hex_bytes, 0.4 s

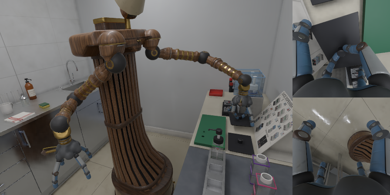R -449 638 675, 0 100 0, 49 0 87, 195, tips 0 -110 179, 109 0 179, 0 109 179, -109 0 179. L 648 622 1066, 1 100 0, -99 1 -16, 21, tips 0 21 177, 120 0 175, 0 -20 177, -123 0 175. Base. Camera 695, -3 36 93, 100 9 0

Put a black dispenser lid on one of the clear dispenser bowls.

8008008008008008000008008008008008008008008008008008008007FC7FE3507FB802573F818008008007D8800816800800800800800800800800800
